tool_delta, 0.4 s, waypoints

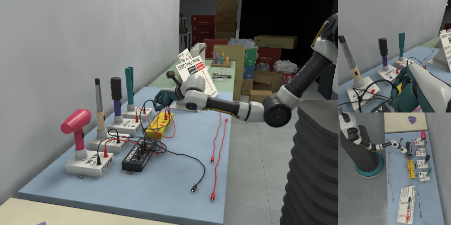R -63 401 1155, -65 76 -3, -23 -16 96, 2, tips 17 34 106, 18 57 108, 7 45 62, -10 43 55, -22 42 51. Base. Camera 1379, 0 34 94, 100 0 0

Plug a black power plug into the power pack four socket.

R503442563497518518498t501506497i501493496m500500500r500499500l500500500 B500500500
